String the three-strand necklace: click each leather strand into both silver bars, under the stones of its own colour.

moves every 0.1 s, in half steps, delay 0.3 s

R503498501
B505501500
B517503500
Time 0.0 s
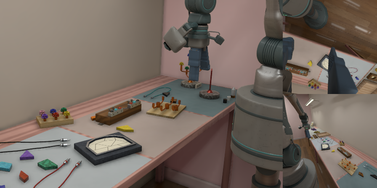C517 R547572533500600499449499414090e615457576

B534506500
B547509500
B554510500
R499498503 B553510500
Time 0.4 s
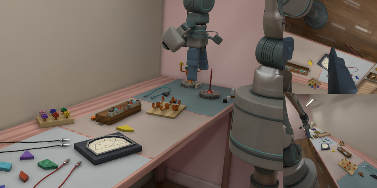C517 R544571534499600500449499414090e613457577

B545508500
B530506499
B513503499
hold
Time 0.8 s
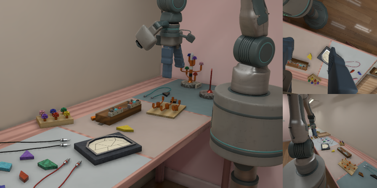C517 R520572543500600499449499414090e590457585

hold
hold
hold
hold
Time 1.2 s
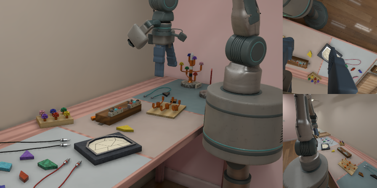C517 R519571543499600499449499414090e587457587

hold
hold
R503498501
R503504501e497508499
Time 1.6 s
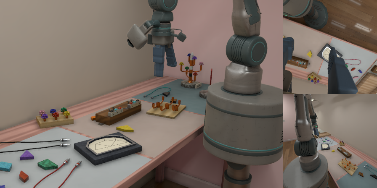C517 R518572543500600499449499414090e587457586

R503514501e497518499
R504526500e499530498
R503536501e497540499
R503546501e497546497
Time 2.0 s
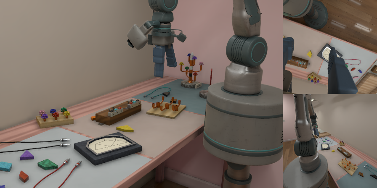C517 R518573543500600499449499414090e587458586

R503554501e494548496
R504550500e495546498
R504544500e497544499
R503540501e499544498
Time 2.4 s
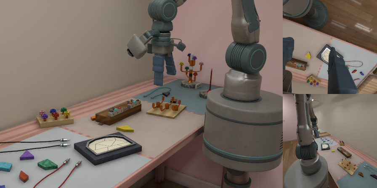C517 R518582543500600499449499414090e586467586

R503542501e497544499
R503540501e497544499
R503538501e500544500
R503538501e500546500
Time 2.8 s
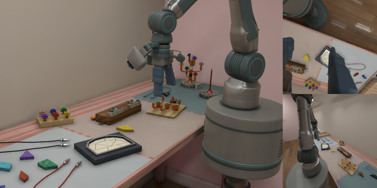C517 R518592543500600499449499414090e586476586

R503542501e499546498
R503544501e497546499
R503544501e497546499
R504542500e499546498
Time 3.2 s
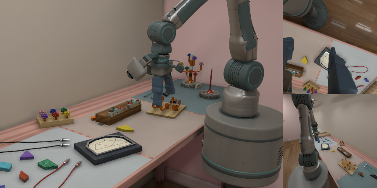C517 R518601544500600499449499414090e586485586

R504540500e500544500
R503540501e499544498
R503540501e497544499
R502540499e497544499
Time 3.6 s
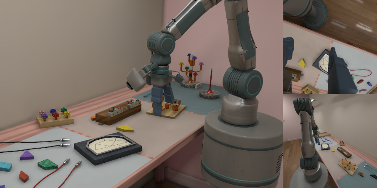C517 R518610543500600499449499414090e586494586

R502540499e499544498
R503536501e500544500
R503530501e503542503
R503518501e503530503
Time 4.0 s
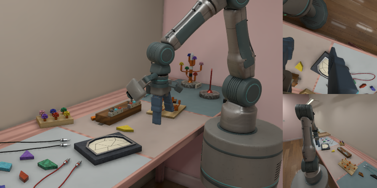C517 R518618543500600499449499414090e586502586

Re500516500
hold
hold
hold
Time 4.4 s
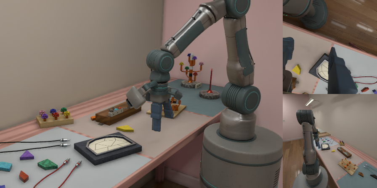C517 R518623543500600499449499414090e587509587

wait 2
R495500498498504505460
R483498494494510513460
R470498488491514521460
R463496487488518524462
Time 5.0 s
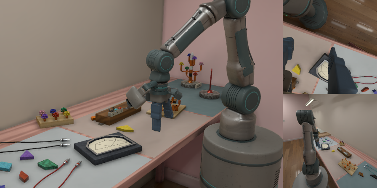C517 R517623543499600499448498414090e587508586

R457498483485520527500
R452496482481524529500
R447496480481524527500
R443496480478526526500
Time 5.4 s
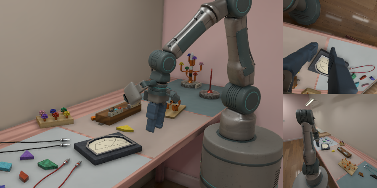C517 R510623541483598492440484422036e588508588

R440498479477526524500
R440498479476526520500
R437496476474528517500
R432498475473530513500
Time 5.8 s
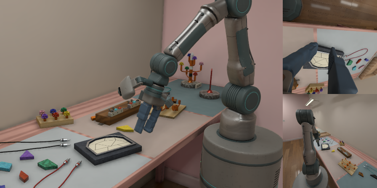C517 R498623537464592483432462438036e587508587

R428500475475532508500
R425502474477532502500
R423504473479534495500
R423506474484536491500
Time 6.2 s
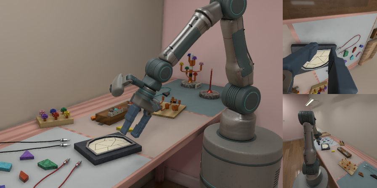C517 R486623532453585477426448457036e583510585

R424510476489536487500
R426514476494536485500
R429518478499538486500
R434520479503538486500
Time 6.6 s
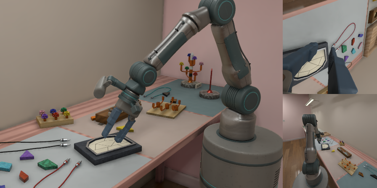C517 R470624527451584478417447484036e571515580

R439526481508538488500
R443532486511538489500
R455538490512534493500
R467538494512530497500
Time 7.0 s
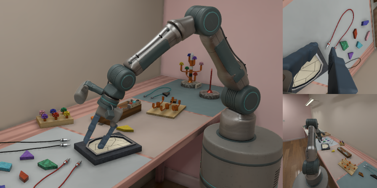C517 R453629522458590492410458509036e555528569

R481530497511522500500
R491522499507516502500
R498512501505510502500
R503508501503506501500
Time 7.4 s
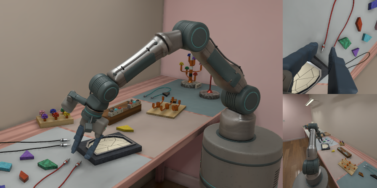C517 R446638520461592508411461525036e545540561

R503504501503504501500
R503504501503504501500
R503504501
hold
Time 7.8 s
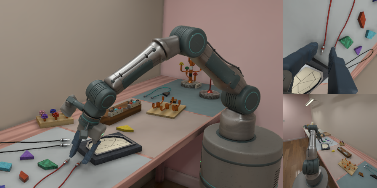C517 R445640521462592512413460529036e544542559

hold
R503496501
hold
hold
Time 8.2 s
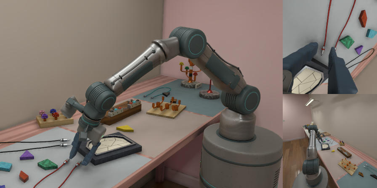C517 R445641521461591513414459529036e543543559

hold
R504494500
R505494502
hold
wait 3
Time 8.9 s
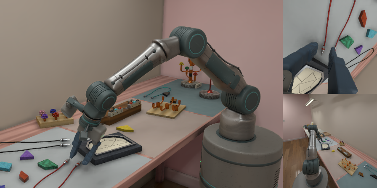C517 R445641521461591513414459529036e544542559

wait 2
R503518503500502500479
R504538505
R503544503
R501528502
R501518502
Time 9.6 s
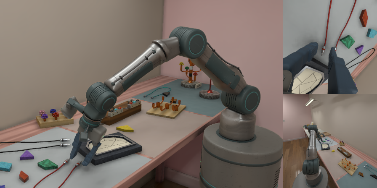C517 R445643521462591514414459530036e543543559

R501514502
R501510502
R499512503
R499512503500500500497
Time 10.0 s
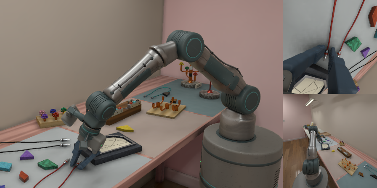C517 R445649521462591514414459530015e541546558

hold
R499512503503500501494
hold
hold
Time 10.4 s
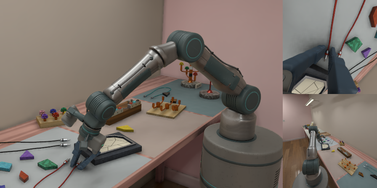C517 R445650521462592513413460530011e541547558

hold
R499490503500502500497
R499472503
R501446502
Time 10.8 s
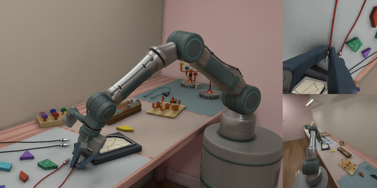C517 R445650521461591513414459530009e541547557

R504428500
R504422500
R503428501
R503452501
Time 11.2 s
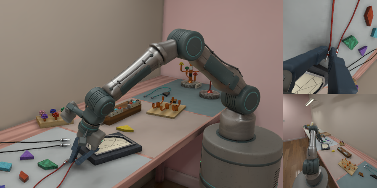C517 R445644522462591513414460531008e542545558

hold
hold
hold
hold
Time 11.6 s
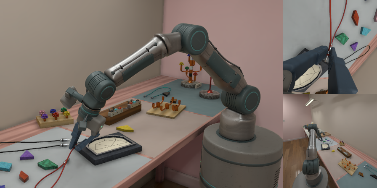C517 R445632522462591513414460531008e545540560

R516484518498496501500
R527470535496490501500
R541450550493486503500
R550438556491484504500
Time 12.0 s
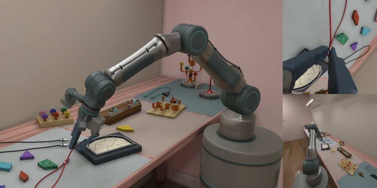C517 R445632522462591513414460530008e546539561

R558426561491482506500
R563420561492480507500
R567418560492480507500
R567416560495482509500
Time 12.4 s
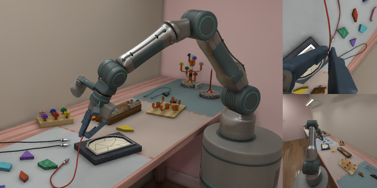C517 R454621533458591504412458523008e558524573

R567416560497482510500
R568416557498482512500
R568416559500482511500
R568416559500484511500
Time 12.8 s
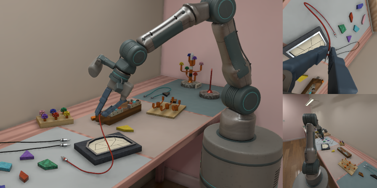C517 R468605545452587494413453512008e578511586

R567416562503484512500
R567418562505484513500
R568418563509486512500
R569420565511486511500
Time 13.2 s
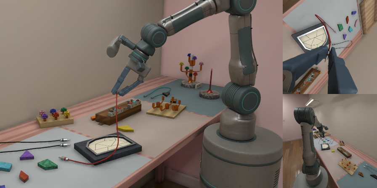C517 R481588556445583488416445502008e600505597

R570422567513486510500
R568426570514488509500
R570428573518490508500
R569432578520490507500
